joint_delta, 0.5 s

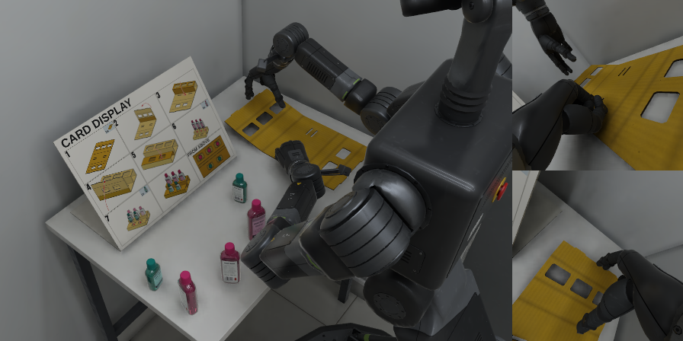R joints 37 16 -3 72 16 -83 0, 573 -310 92, -19 1 -98, 98 -2 -19, 96, tips 15 -12 123, 24 104 125, 6 106 125, -10 41 66, -22 39 59. L joints 34 -5 -84 65 -32 -33 80, 419 -233 -8, 36 -34 -87, -68 54 -49, 0, tips 34 -68 97, 21 -42 63, 6 -41 64, -10 -37 58, -22 -37 55. Torso joints 381. Base. Camera -162 697 1074, 42 -56 -71, -79 -61 0

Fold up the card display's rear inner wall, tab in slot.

R535501498420503542479488t500507501i500495501m500493501r499499500l501500500 L487491501468464508517500t500514511i500500500m500500500r500501501l500500499 B500500500
